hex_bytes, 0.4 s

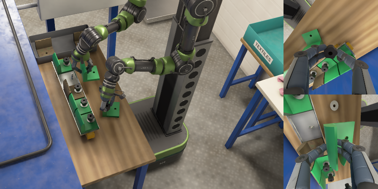R -149 1429 1245, 11 99 3, 95 -12 28, 16, tips 0 -17 144, 12 16 147, -12 16 147. L -15 1421 1020, 0 100 0, -39 0 -92, 25, tips 0 22 145, 12 -19 146, -12 -20 146. Base. Camera 2438, 9 79 61, 99 -11 0

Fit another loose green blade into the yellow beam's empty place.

92E45A6448108196E5FD2800800800800800800800800800800800800800800800EBE800800800800800800800800800800800800
